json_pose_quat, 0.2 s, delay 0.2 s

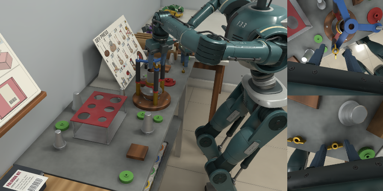R 250 -396 17, 0 0 -100, 19 -98 0, 48. L 465 53 234, 7 -13 -99, -87 -49 0, 52. Base. Camera 598 1271 828, -5 -85 -53, -100 6 1
{"right": {"position": [0.250, -0.396, 0.017], "rotation": [0.001, 0.996, 0.093, 0.000], "gripper": 0.048}, "left": {"position": [0.465, 0.053, 0.234], "rotation": [0.040, 0.860, -0.505, 0.064], "gripper": 0.052}, "base": [0.000, 0.000, 0.000]}

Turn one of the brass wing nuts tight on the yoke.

{"right": {"rotation": [0.001, 0.996, 0.094, 0.001], "gripper": 0.031}, "left": {"position": [0.459, 0.048, 0.239], "rotation": [0.001, 0.863, -0.505, 0.004]}}
